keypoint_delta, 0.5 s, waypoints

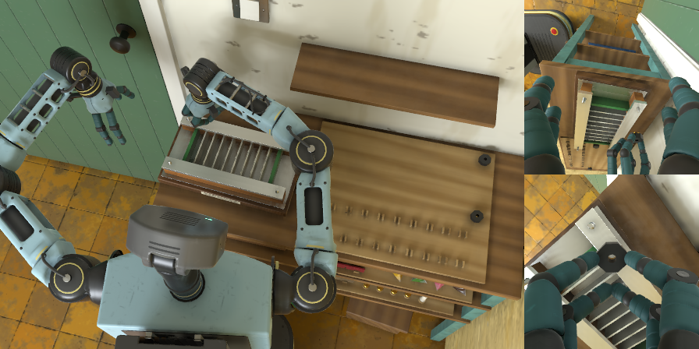R -185 1272 776, -11 98 16, 82 -1 58, 24, tips 19 -19 130, 19 21 131, -19 6 127, -19 -7 127. L -392 1224 742, 24 97 -2, 7 0 100, 112, tips 19 66 131, 19 -66 131, -19 -66 131, -19 66 131. Base. Camera 1409, -3 90 43, 100 3 0

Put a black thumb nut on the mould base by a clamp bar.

R459531512511499506487500489t500514495i500479492m500495498r500505498 L500500500
